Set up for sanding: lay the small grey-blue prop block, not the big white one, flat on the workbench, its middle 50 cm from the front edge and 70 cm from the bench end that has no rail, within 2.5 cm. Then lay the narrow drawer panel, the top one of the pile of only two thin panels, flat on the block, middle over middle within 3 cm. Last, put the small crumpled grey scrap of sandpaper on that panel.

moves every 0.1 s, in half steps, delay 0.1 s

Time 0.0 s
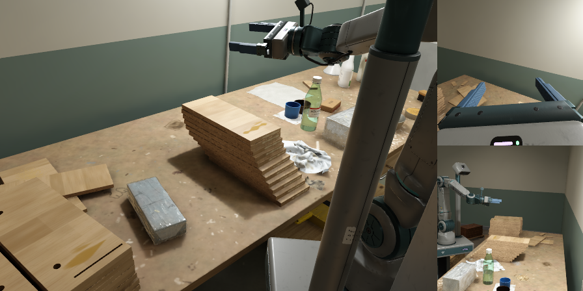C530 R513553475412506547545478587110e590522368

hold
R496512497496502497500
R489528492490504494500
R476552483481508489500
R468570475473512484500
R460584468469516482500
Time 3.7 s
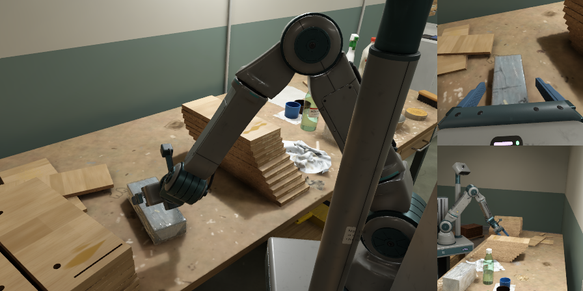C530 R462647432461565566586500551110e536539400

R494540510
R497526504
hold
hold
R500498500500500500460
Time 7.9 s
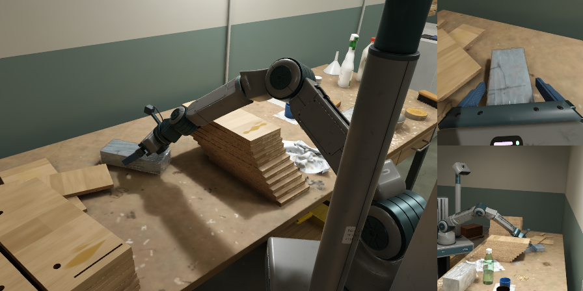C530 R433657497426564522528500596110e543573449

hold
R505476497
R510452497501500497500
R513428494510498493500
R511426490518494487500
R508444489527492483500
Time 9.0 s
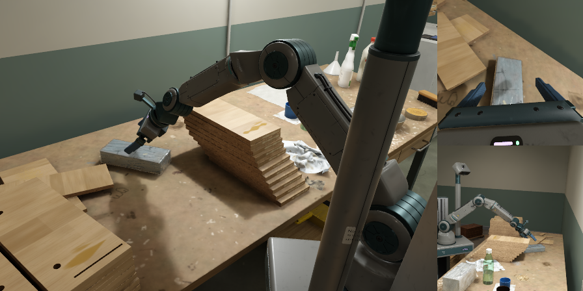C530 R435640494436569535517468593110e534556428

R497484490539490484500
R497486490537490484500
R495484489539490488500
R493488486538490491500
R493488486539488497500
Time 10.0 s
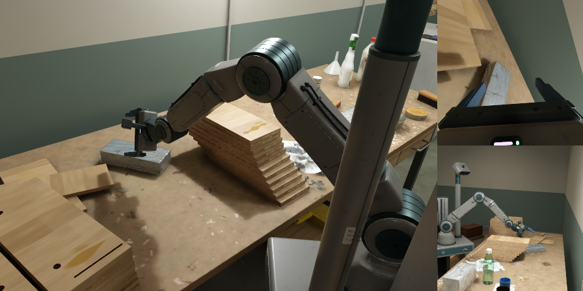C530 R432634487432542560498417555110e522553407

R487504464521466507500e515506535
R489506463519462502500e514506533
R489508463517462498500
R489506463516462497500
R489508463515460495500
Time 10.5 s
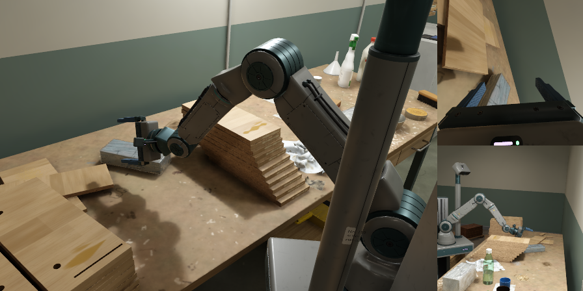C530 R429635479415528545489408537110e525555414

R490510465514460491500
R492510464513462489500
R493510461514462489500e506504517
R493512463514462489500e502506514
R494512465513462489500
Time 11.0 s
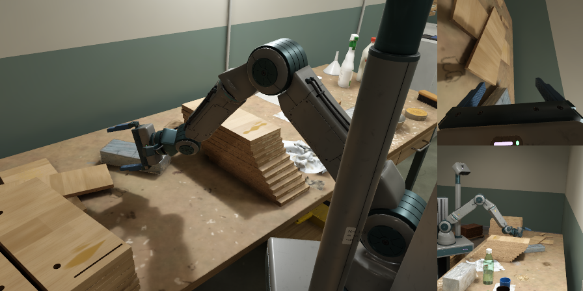C530 R427637470407531519473406519110e528556421

R495510467510466489500
R497508470510470489500
R497508475509474491500
R498506483507480492500
R500504491
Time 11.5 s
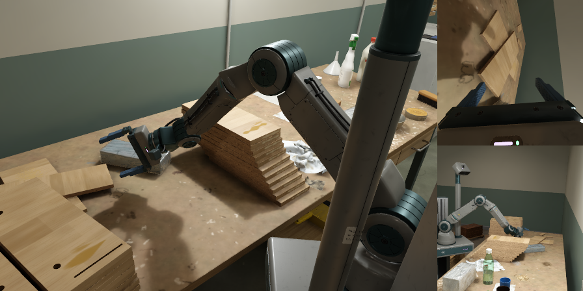C530 R425640462408538498462408501110e529557423

hold
hold
hold
R498510501
R494522501
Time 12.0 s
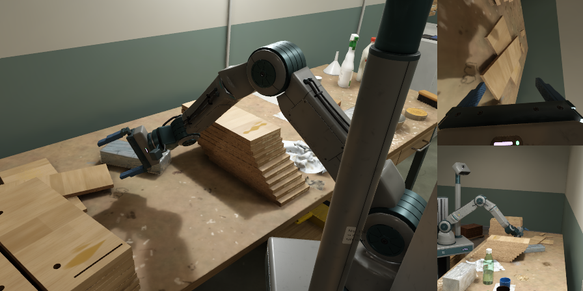C530 R425641461409541493459409497110e529558424

R492532502
R492532502
R491530500
R487526500
R481516498
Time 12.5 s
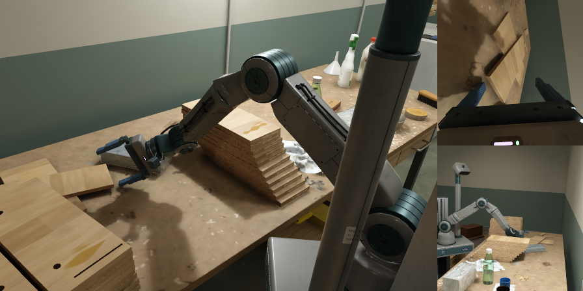C530 R423648461409541493459409497110e526562426

R479508499
R476504496
R476504496500500504500
R482502495499498516500e489520505
R494498496499498529500
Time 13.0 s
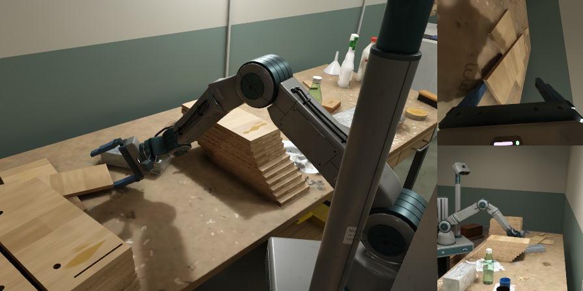C530 R419649461409540493460408497109e524566426

R499496498496500538500
R503494496495500540500
R503490496497500539500
R500488496498500537500
R495488498499500525500
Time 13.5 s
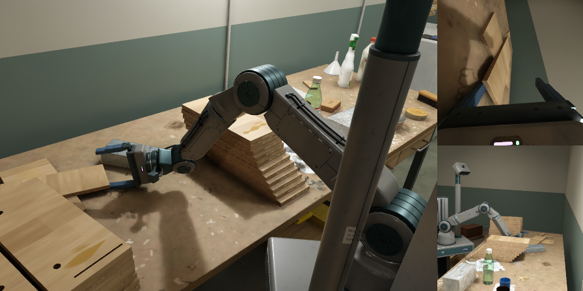C530 R419648459401511492489401499110e523572432

R492492497
R487496495499500503500
R486498494
R486500494
R487498495
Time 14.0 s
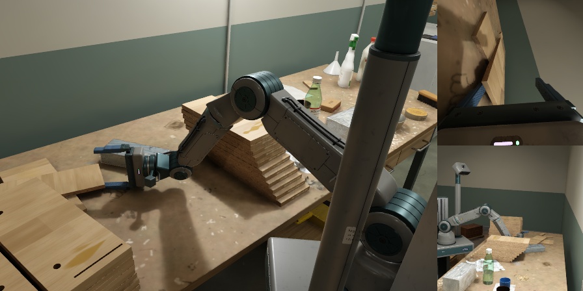C530 R416647459400503492497400500110e522577434

R487498495
R487498495
R487500495
R487500495
R487500495
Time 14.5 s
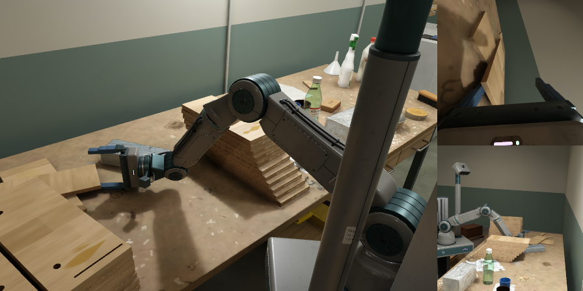C530 R413646457400503492497400500110e520578433

R487500495
R487500495
R487500495e490504489
R491498495
hold
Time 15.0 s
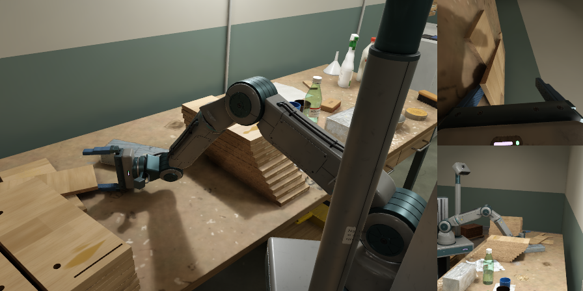C530 R409647456400504492497400500110e519579432

hold
R501498502500500500460
R500498500500500500460
R500498500500500500460
R502500499500500500460
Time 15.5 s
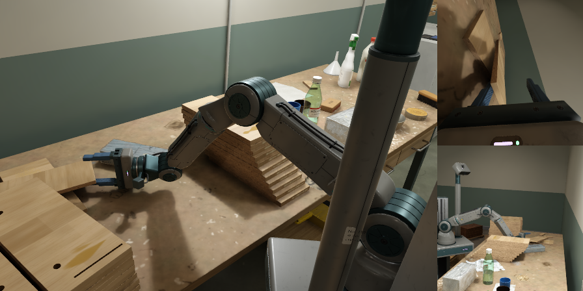C530 R409646456400503492497400500067e518579431

R500500500500500500460
R501498502500500500467
R500498500
hold
R502494499
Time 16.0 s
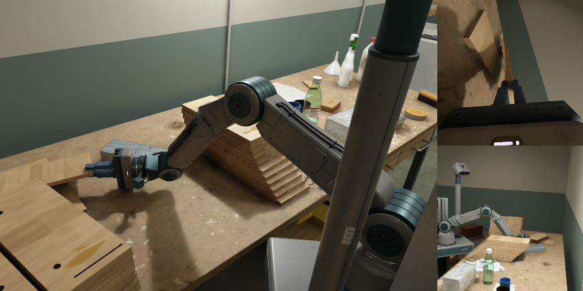C530 R409647456400505492495400499012e518579431

R504486500
R507474501500500504500
R509460500
R509454500499500507500
R509456500
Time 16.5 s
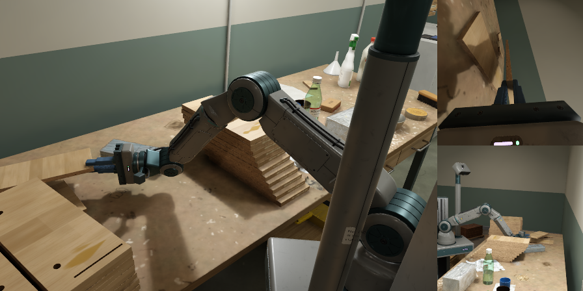C530 R410643456400505492495400499012e520576430

R509466500
R504478500500500504500
hold
R500496500
hold
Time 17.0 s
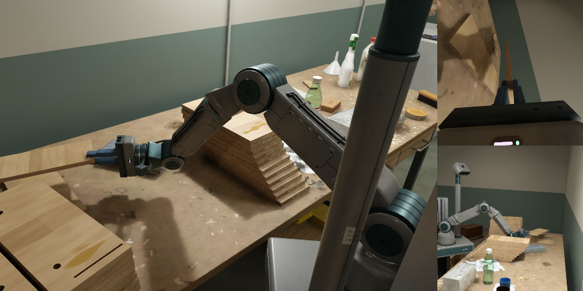C530 R411636456400503492497400499012e522571430

hold
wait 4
R516494506498506505500
R532494511498512505500
R553496517500518504500e518468491
R563498521499522503500
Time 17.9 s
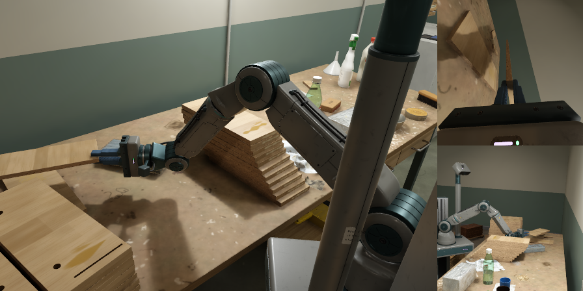C530 R415636458400502497498400500012e524569430

R577498525499528503500
R590496530499532503500
R601498534501536502500e529456486
R603496535499536503500e525460483
R603498535499538503500
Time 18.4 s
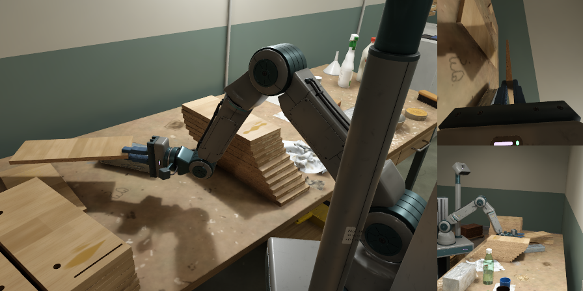C530 R434636464402503522497400501012e530559427

R601498536499538503500
R599500535501536502500
R592504534501534502500
R574522529501528502500e497502504
R552538521500520500500
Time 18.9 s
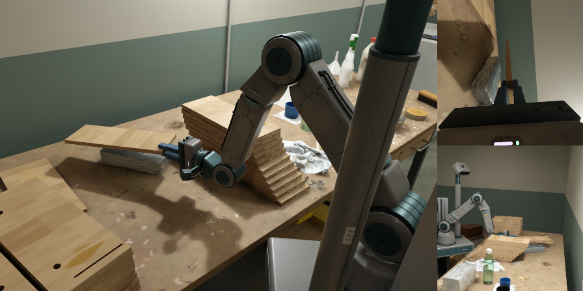C530 R459637473415504552497400503012e536552424

R529546510500510500500
R514542506
R504532500
R499522498501500502500
R499512498
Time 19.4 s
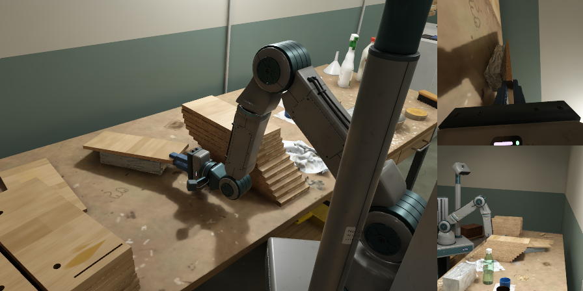C530 R467647476420505560496400504012e532558428

R500506500498500496513
hold
hold
hold
R500498500500500500513
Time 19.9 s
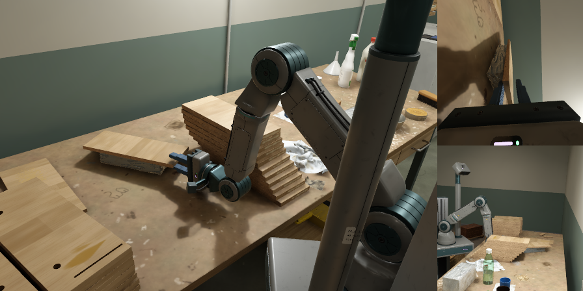C530 R467648476421506560495400504025e532559429

hold
R500498500500500500523
hold
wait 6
R500502500
hold
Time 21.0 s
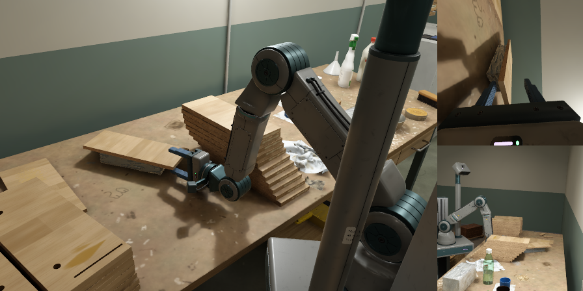C530 R467648476421506560495400504061e532559428

hold
hold
R519500484
R539498470
R558488454496504497500
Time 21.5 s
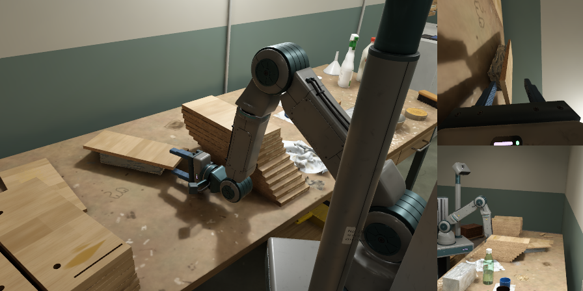C530 R469648474421507560495400504061e532559429

R564474449492508493500e527446465
R555454453483512488500e548416435
R543440464474516484500
R536434474470520483500
R542434477470522483500
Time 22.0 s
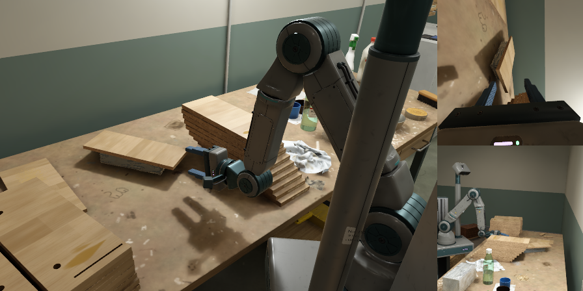C530 R482639464428522565487403518061e541544417

R549438481468522484500
R552442484467522487500
R560448487466522490500
R566454490467522491500
R575458495466522494500
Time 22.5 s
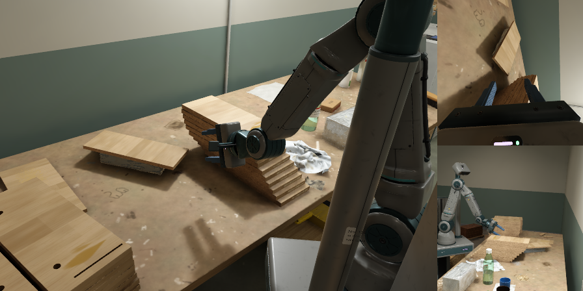C530 R495624460444548568483413547061e567525393

R580464501465522497500
R588472508467524500500
R592480511468524502500
R588490513471522505500
R578494516475518508500
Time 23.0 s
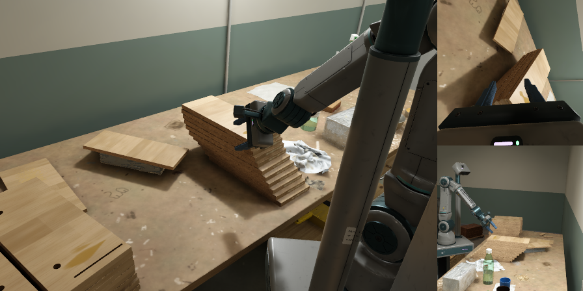C530 R514617460456565562493429570061e586522376

R579502517478518509500
R593506522477520511500
R606510527474522515500
R611514529472524516500
R611518529473524517500
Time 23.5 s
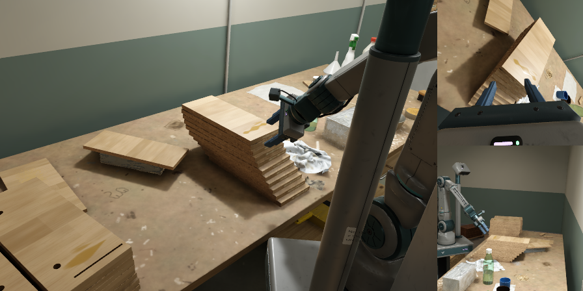C530 R539617466459574553514448584061e589522368

R608524526473524517500
R606530522474524519483
R603536515474524519500
R599542508474524519500
R594552501475524521500
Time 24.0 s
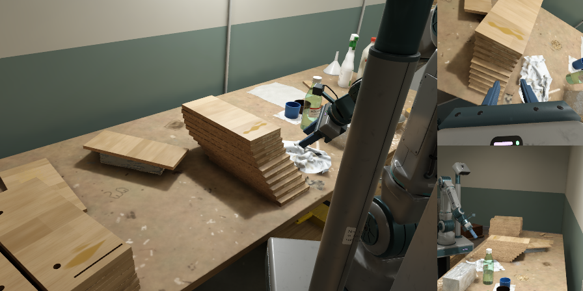C530 R565624471456578544539472588044e589522376

R586564494476524520500
R574578484479524521500
R557588479481522520500
R529594486487516515500e505528615
R505590497493510508500
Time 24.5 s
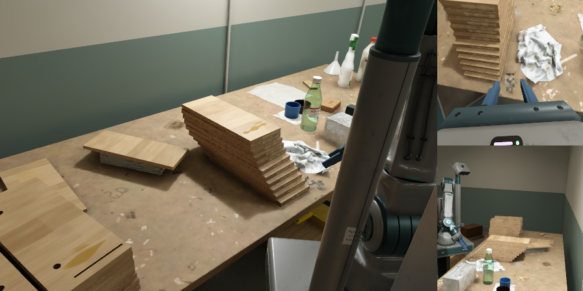C530 R584642468450577539558497581044e590524398

R491574504497504504500
R490550507
R494524505
hold
hold
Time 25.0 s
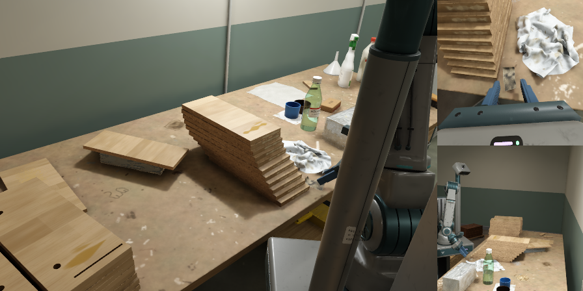C530 R583656470449576539561500580044e590531418

hold
hold
R498502501501500502500
R496506502504498505500
R495510503505496506500
R495510504506496508500
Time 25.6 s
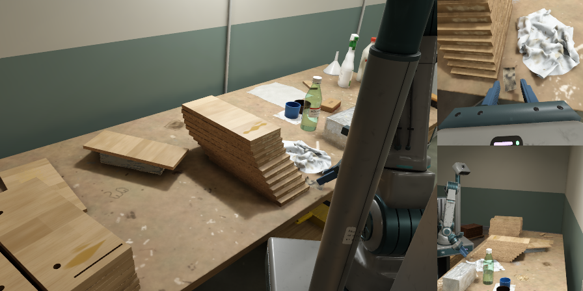C530 R582656470448576539560500580044e590532419

R495508504506496508500
R495508504506498508500
R495510503505498506500
R495510503503498507500
R495510504503496507500
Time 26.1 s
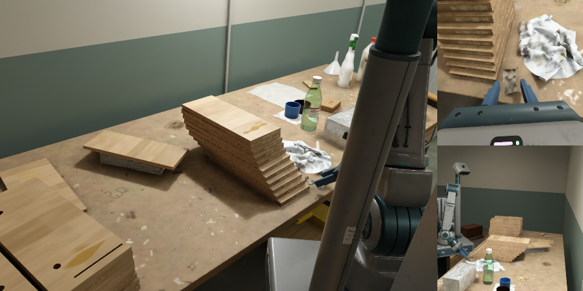C530 R581658470442570541558500582044e592535425

R497510504
R498512501
R497512499501500502500
R498512501
R500512500
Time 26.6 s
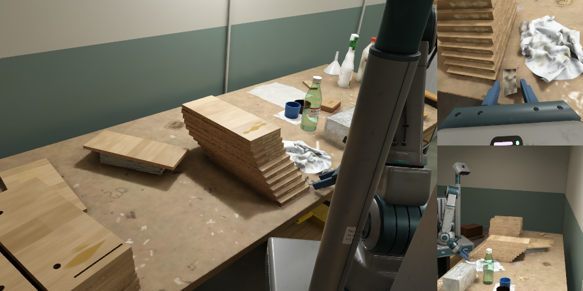C530 R580661471439567542556500583044e594539430

R500512500
R500500500
hold
hold
hold
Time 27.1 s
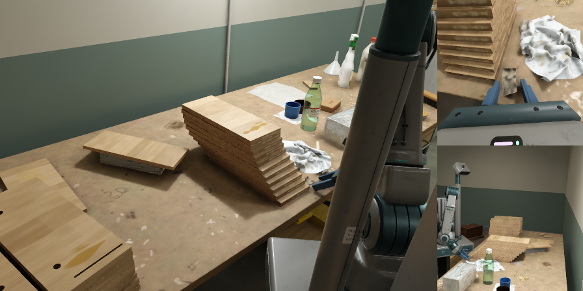C530 R580662471438567542556500583044e594540432

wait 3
R502498499500500500460
R502498499500500500460
R500498500500500500468
hold
hold
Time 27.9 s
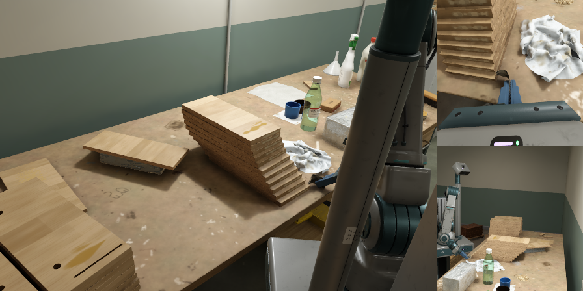C530 R580662471438567542556500583002e594539431

R501490497
R505476496
R508456494
R511444495
R507458497
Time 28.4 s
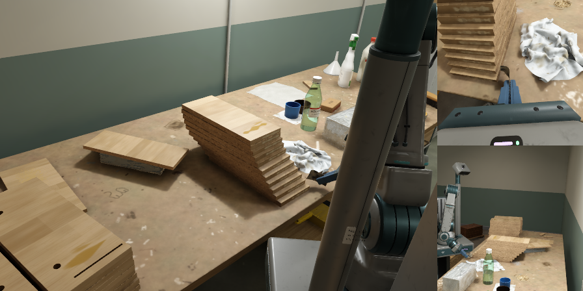C530 R581658471438567542556500583002e594536426

hold
hold
hold
hold
R495476504
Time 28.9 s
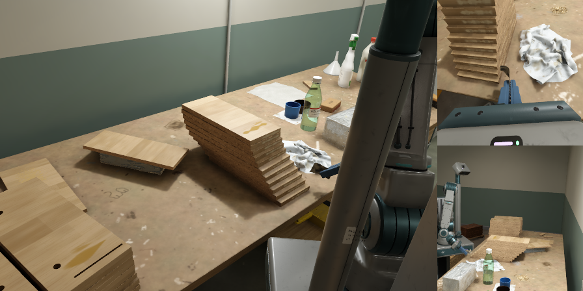C530 R582653470438567542556500583002e594533421

R489450510503502501500
R478422515505502502500
R468408517506500504500
R455398522506496504500
R442398519508494503500
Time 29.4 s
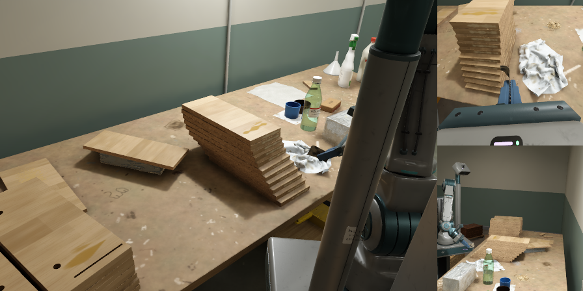C530 R578639473438565544557499582002e591527407

R428406517509488500500
R416418514509484500500
R402432509511480499500
R393446505511476499500
R387462501510472497500
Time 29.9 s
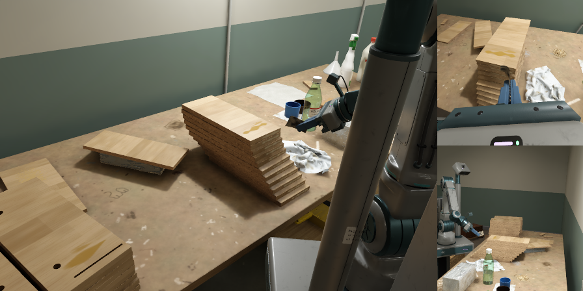C530 R559617476433562541548493588002e588522388

R382474499509468496500
R380488496511466495500
R379498494511466495500
R382506495509470496500
R381510497506472495500
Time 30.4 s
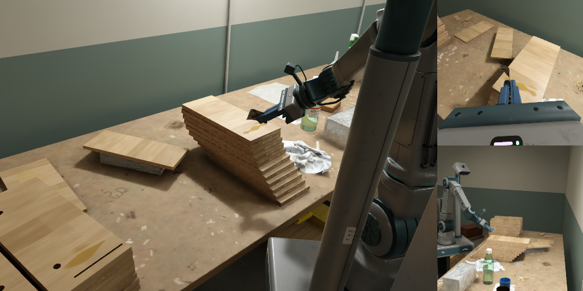C530 R530611476426562528522484596002e584523390

R382512499505476496500
R381516502505482497500
R384520507504488498500
R384522512500492500500
R387526519497500499500
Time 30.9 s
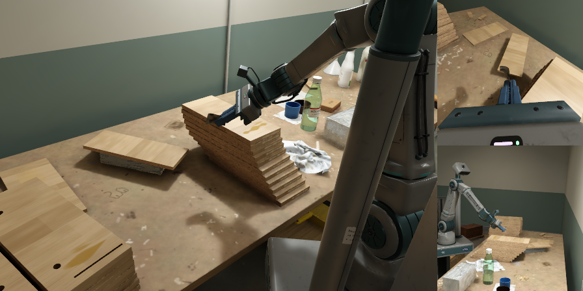C530 R497615476424564516503479598002e575526402

R389530522496506500500e439530549
R390532524494512501500
R390534531493516503500
R394538538491524504500
R397540540489530505500
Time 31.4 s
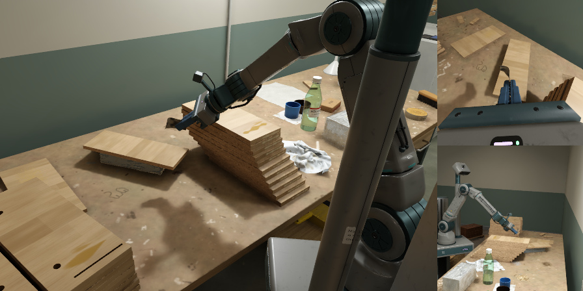C530 R469623482425564518510485598002e560534415

R401542543488534503500
R406544545487538504500
R415552545487538504500
R427560542489536505500
R448564534493526503500
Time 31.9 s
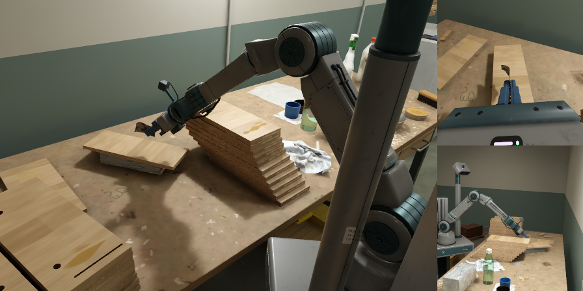C530 R445635492430564531538496593002e542547424

R467560525495514503500
R485546516498506501500
R495532509
R501514502
R503506501
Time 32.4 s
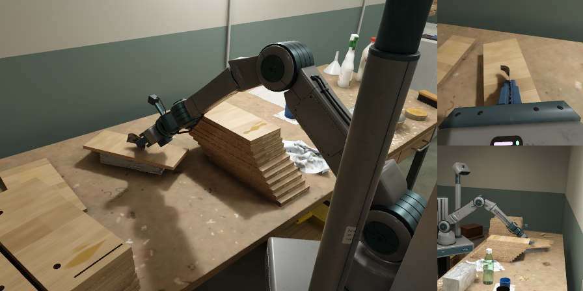C530 R438647496432565535546499589002e534558431

hold
hold
hold
R500500500500500500516
hold
hold
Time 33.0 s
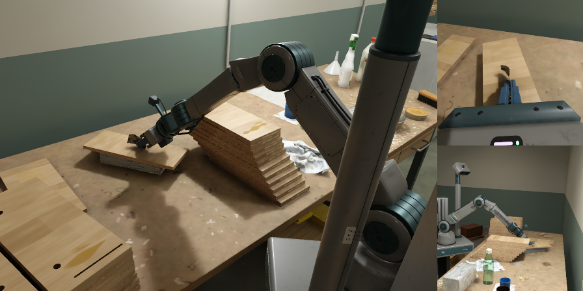C530 R439647496432565535546499589007e535559431

R500498500
R500498500500500500529
hold
hold
hold
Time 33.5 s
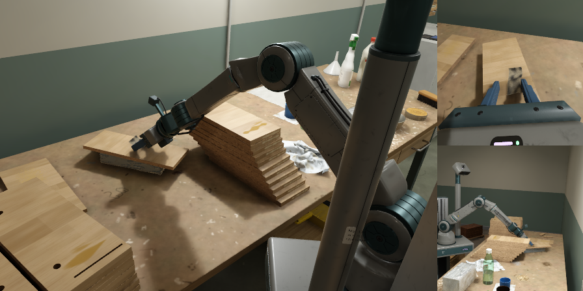C530 R438647496432565536546499589047e535559431

R507494497
R519484489
R536466478
R551446469
R552424464
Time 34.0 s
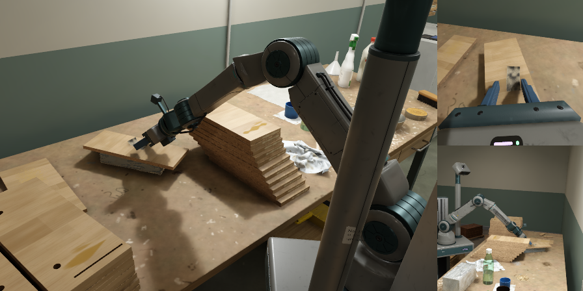C530 R441645495432565535546499589047e538555430

R543412459
R529420464
R520440473
R513464485
R506484495
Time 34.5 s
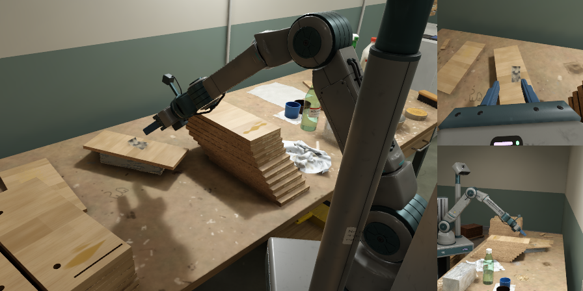C530 R451627486432564536546499589047e547540416

hold
hold
hold
hold
hold
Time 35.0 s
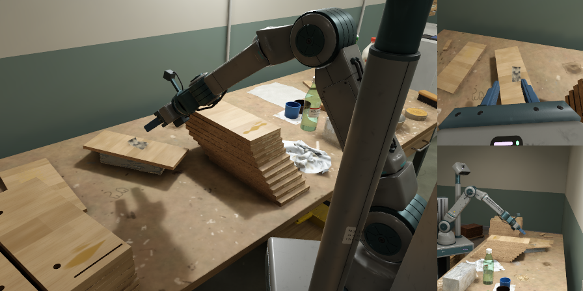C530 R452624485432565535546500589047e547539414

hold
hold
hold
hold
hold
